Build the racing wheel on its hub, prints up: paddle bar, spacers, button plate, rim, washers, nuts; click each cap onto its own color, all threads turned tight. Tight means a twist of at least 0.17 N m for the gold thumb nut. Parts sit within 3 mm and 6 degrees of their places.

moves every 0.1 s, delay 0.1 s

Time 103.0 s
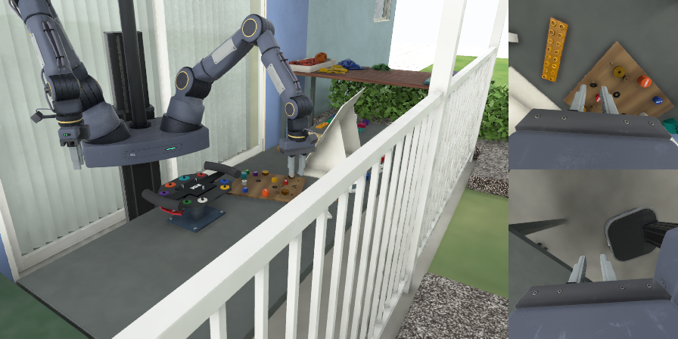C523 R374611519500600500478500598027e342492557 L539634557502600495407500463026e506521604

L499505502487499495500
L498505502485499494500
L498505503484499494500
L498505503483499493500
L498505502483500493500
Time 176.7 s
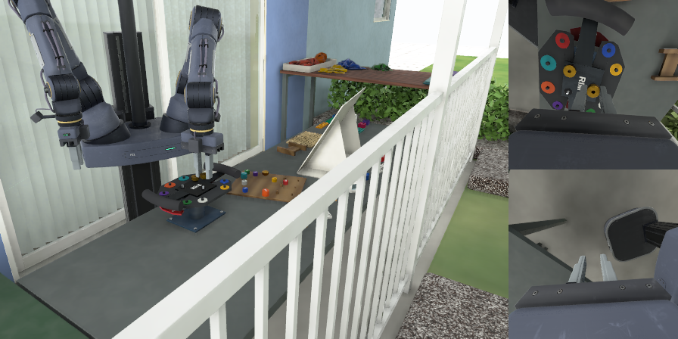C523 R373611519500600500478500598027e342492557 L469613507500600500591500458023e466514574

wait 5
L499503499
L498505497
L497508495
L497509495
L499509498
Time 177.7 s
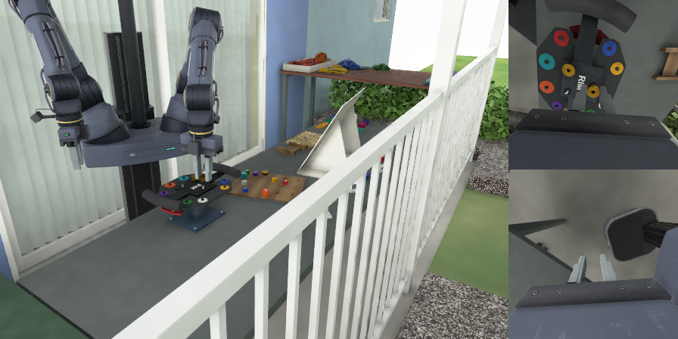C523 R373611519500600500478500598027e342492557 L468616505500600500591500458023e465516571

L500509500
L501507501
L500504501
L500502501
hold
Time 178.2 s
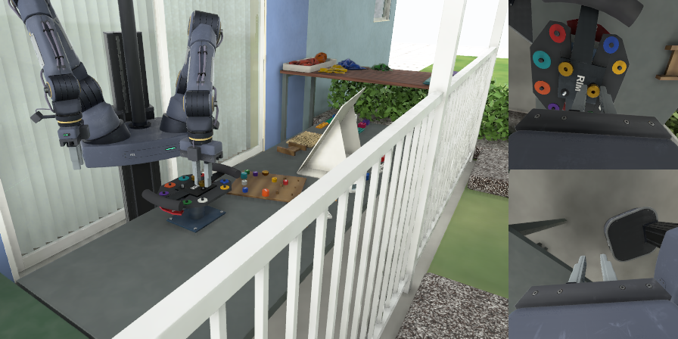C523 R373611519500600500478500598027e342492557 L468619504500600500591500458023e465518570

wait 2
L500502502
L500503502
L500503501
L500502501
hold
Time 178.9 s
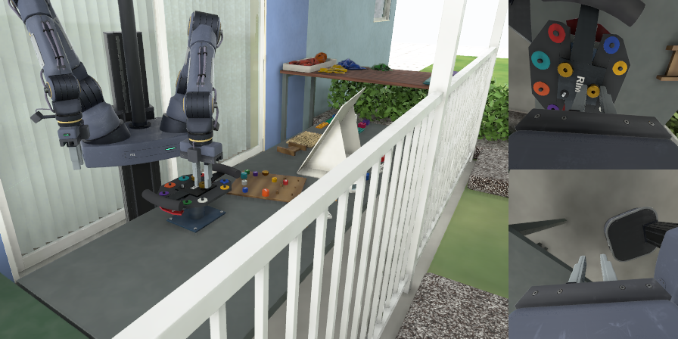C523 R373611519500600500478500598027e342492557 L468620504500600500591500458023e465518570

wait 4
L500502501
hold
hold
L500502501500523500500e510503501
L500502501500546500500
L500502501500559500500
L500502501500559500500
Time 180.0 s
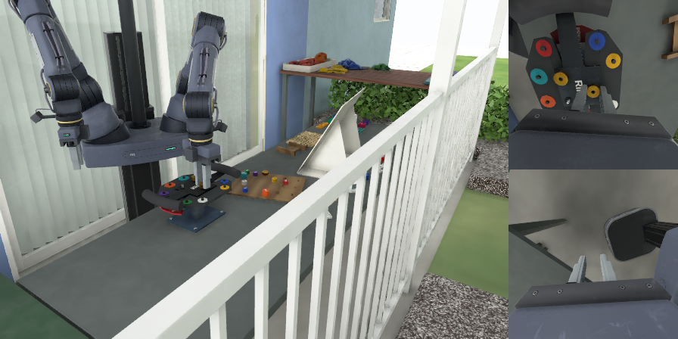C523 R373611519500600500478500598027e342492557 L468620504500600500558500419023e470519571

L500502501500560500500
L500502501500560500500e518508502
L500502501500561500500
L500502501500561500500
L500502501500561500500
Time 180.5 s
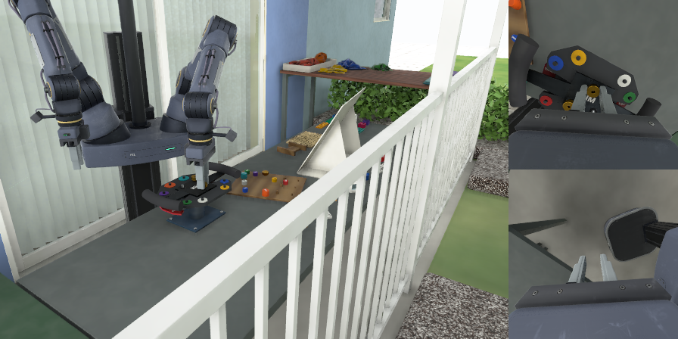C523 R373611519500600500478500598027e342492557 L468620504500600500459500409023e478523572

L500502501500560500500e516510502
L500501501500561500500
L500501500500560500500
L500501500500560500500
L499501500500560500500
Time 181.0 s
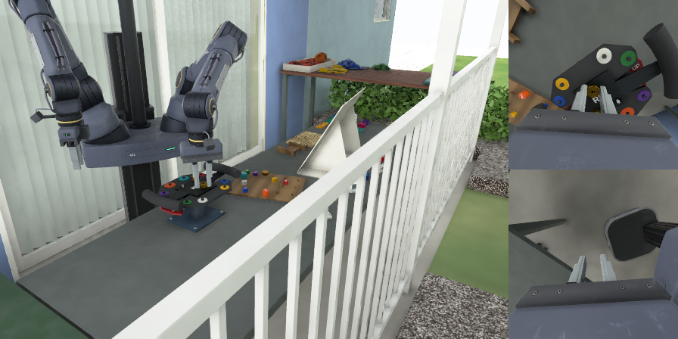C523 R373611519500600500478500598027e342492557 L468620505500600500400500500023e485527573

L499501500500560500500e514512501
L499501500500559500500
L499501500500559500500
L499501500500559500500
L499501501500560500500
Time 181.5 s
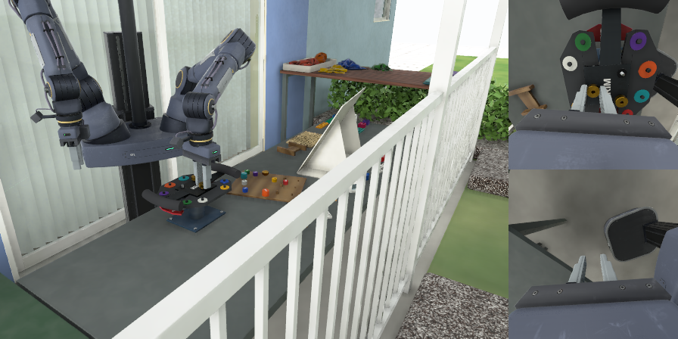C523 R373611519500600500478500598027e342492557 L468620505500600500450500587023e491533573

L499501501500559501500e511512501
L499501501500559501500
L499501501500559500500
L499501501500560500500
L499501501500560501500e508513500
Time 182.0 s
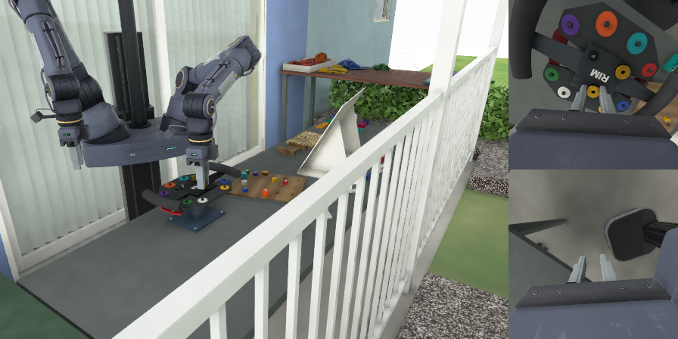C523 R373611519500600500478500598027e342492557 L468620504500600500541500591023e495538574

L499501501500559500500
L499501501500559500500
L499501501500560500500
L499501501500555500500e506511500
L499501501500536500500
